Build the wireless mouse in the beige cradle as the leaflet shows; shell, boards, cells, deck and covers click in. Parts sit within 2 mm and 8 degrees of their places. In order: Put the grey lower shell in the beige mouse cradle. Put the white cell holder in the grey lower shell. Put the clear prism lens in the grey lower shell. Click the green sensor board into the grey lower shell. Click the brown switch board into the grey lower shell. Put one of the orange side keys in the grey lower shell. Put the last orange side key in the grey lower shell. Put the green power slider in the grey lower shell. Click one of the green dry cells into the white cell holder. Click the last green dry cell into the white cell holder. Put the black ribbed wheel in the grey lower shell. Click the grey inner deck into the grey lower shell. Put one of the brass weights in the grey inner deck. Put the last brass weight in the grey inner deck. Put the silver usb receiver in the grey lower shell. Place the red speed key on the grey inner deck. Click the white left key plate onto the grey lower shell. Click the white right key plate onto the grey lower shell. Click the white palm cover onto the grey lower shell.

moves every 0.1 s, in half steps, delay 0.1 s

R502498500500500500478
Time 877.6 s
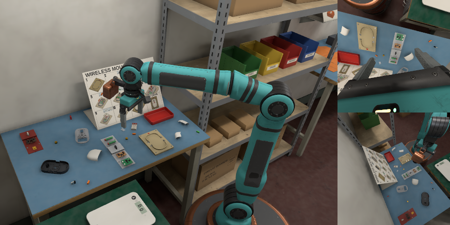C535 R476699509500600500451500413110

R492504497500498500500
R473512493500496500500
R438528485500490500500
R402544475500484500500
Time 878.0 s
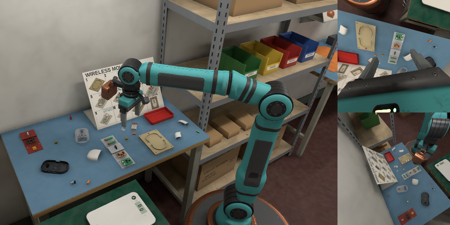C535 R472701508500600500453500412088

R374558468500480500500
R359566464500478500500
R353566463500478502500
R353568463500478502500
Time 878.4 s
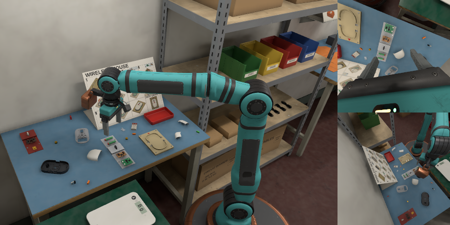C535 R453710504501600500462501407088

R352568461498476502500
R353568463498476502500
R351568463498476502500
R351568465500478502500
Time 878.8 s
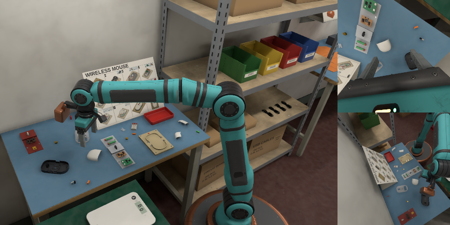C535 R428721497501600500475500403088

R353570465500478502500
R355574464500478502500
R372578469500480502500
R392580474498484502500
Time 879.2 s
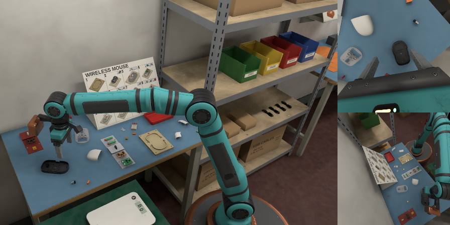C535 R400736491500600501489501401088

R427568482498488500500
R463548490
R488528497
R500512500500500502500
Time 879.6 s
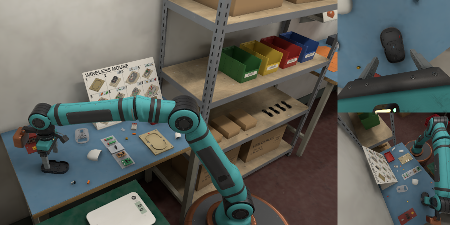C535 R391746488501600500495500400088

hold
hold
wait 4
R504494502
hold
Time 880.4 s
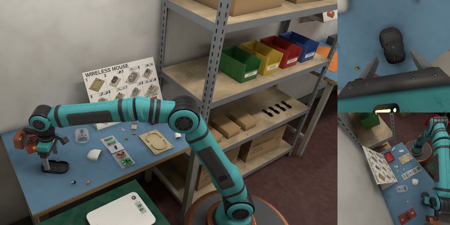C535 R391746488500600500495500400088

hold
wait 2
R500508500
R500520498
R498534498
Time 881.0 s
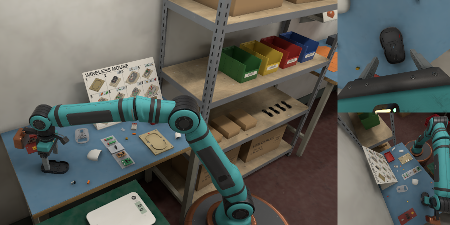C535 R391746488500600500495500400088

R500540498
R502534500
R502522500
R502508502
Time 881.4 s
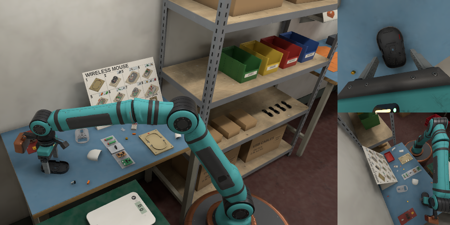C535 R391754488500600500495500400088

hold
hold
hold
R502496500500498500469
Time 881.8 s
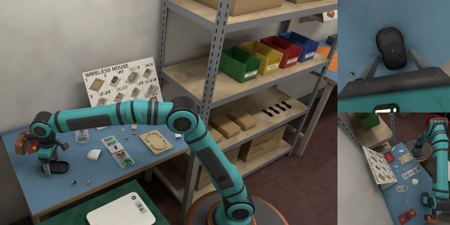C535 R391754488500600500495500400088

hold
hold
hold
hold
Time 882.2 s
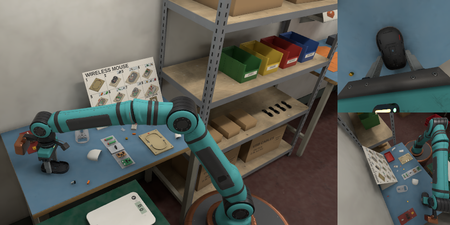C535 R391754488500600500495500400063

hold
R504478502500502500492
R511460505
R534440516500508502500
R564434531500514502504
R602448549500522500500
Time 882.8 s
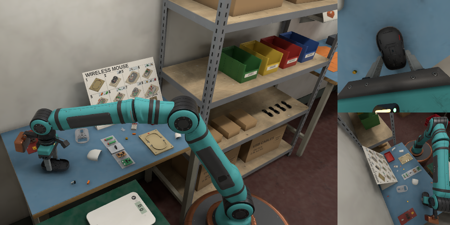C535 R393749489500600500493500400062

R628466560500528500500
R643484568500532500500
R645492570500534500500
R647496572500534498500
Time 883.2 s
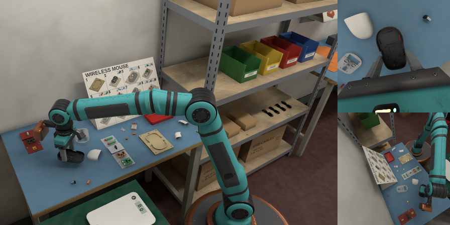C535 R413743499499600500477500403063

R647496572500534498500
R649496571500534498500
R649496571502534500500
R649498571502534500500
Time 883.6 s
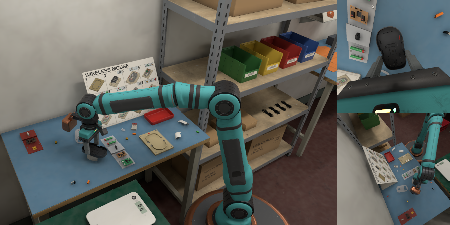C535 R434743509500600499461499408063

R647498572502532500500
R647498572500532498500
R647496572500532498500
R647496572502534498500
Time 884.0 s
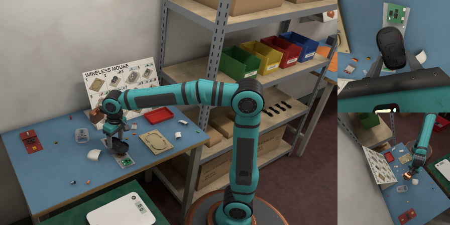C535 R462743522500600499442499419063

R649496571502534498500
R647498572502534498500
R643502568502532500500
R626512560502528500500
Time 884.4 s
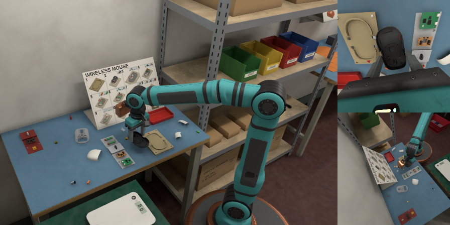C535 R483743533500600499429499430063

R602520549502522498500
R564524531502514498500
R532522516
R511514505
